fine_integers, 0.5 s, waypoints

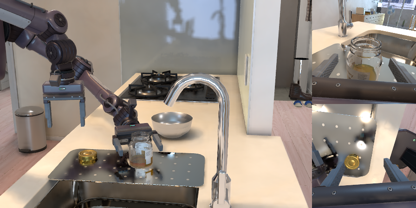R 484 -38 137, 0 0 -100, -89 -46 0, 84. L 685 42 54, 63 -76 -15, -77 -64 0, 110. Camera 1168 -953 495, -38 88 -26, 92 40 -1
48450,-3777,13655,-26868,16260,58,8368,68487,4248,5391,18467,-8668,15868,10999

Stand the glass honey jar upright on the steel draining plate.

48408,-3713,13675,-26870,16258,50,8368,64981,8492,12300,20043,-9375,14465,11000
